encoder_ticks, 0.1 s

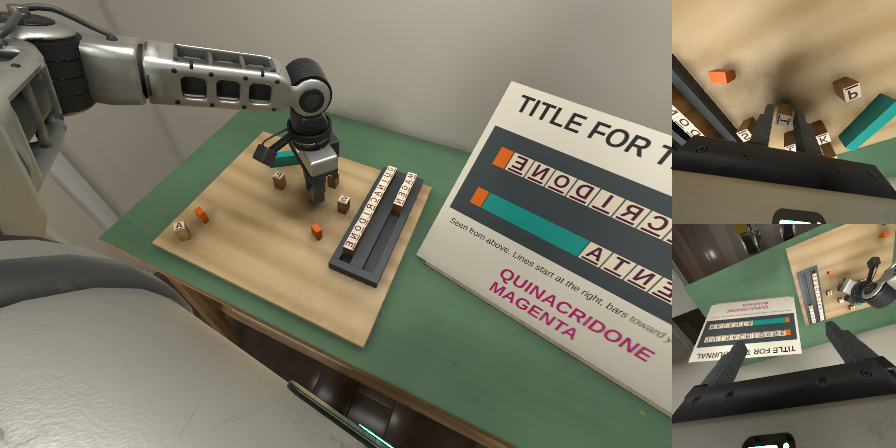R joints 142 0 -112 64 -35 98 -123, 402 28 463, 0 0 -100, 0 100 0, 110. L joints 73 58 -92 98 78 -74 9, 437 291 45, 0 0 -100, 55 84 0, 28. Torso joints 433. Base. Head 32 53. Camera 103 39 497, 51 31 -80, 52 -85 0
3661,2049,776,2777,1644,3162,653,110,2877,2704,998,3164,2937,1200,2150,28,433,0,0,2048,2407,2655

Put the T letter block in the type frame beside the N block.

3661,2049,776,2776,1644,3163,653,110,2876,2704,998,3163,2937,1200,2150,10,433,0,0,2048,2406,2655
